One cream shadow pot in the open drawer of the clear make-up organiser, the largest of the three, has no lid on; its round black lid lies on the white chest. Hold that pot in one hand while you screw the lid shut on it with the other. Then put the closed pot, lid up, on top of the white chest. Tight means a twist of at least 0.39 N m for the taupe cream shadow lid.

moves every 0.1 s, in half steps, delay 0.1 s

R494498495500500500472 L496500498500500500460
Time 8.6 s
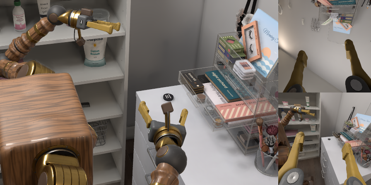C536 R528690498495510599598519503100e497702374 L490694614597508478518537591100e380743621

R496500501 L499498498504500499460
R497506510 L505502497511502502460
R501520532499500498500 L520508493528504505464
R507534554500500497500 L537514490545506507500
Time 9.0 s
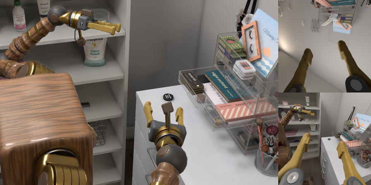C536 R528692500495510599598519503072e499699375 L492695614597510478518531593053e380741622

R513550579499500496500 L554520486561508510500
R518562598501500494500 L564526483575512512500
R518570608501500494500 L570530481582514515500
R518572610503500493500 L572532480585518515500
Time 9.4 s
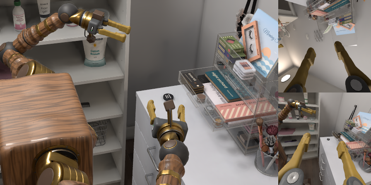C536 R531700514495510599599516503072e508693383 L501698612595524479522498597052e385733627

R516572612503500493500 L574532479585522515500
R517572613504500495500 L572532480583526517500
R517574613504500495500 L572534480582530518500
R517574613504500495500 L572534480580534519500
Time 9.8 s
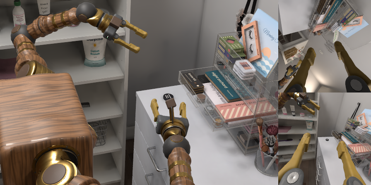C536 R535713534494510599599513504072e527699400 L515705609589543483538454580052e397718635

R516574612505498494500 L572534480578538520500
R514574613505498494500 L570534481577540521500
R514576613505498494500 L569536483574544521500
R513576611505500494500 L569536483571548523500
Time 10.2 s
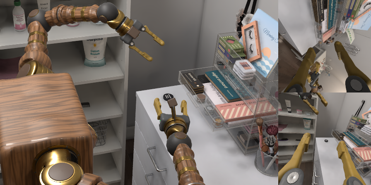C536 R538728556493507599599509507072e540717425 L530712605577563490562429534052e417699638

R513578611505500494500 L569536483569550524500e632432482
R512578609505498494500 L569538483566554527500
R509580609504498495500 L567540484563556526500
R508582607505498494500 L567542487560560528500
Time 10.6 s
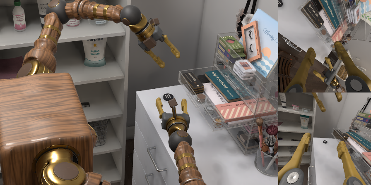C536 R540740573491505599600505508072e541729440 L541718603565576495575435489052e431691636

R505582607505498494500e458598626 L565544488557562528500
R504584605505498494500 L565546488554564530500
R503584601505498497500 L563548489549566531500
R500580593505500497500 L560548491546568533500
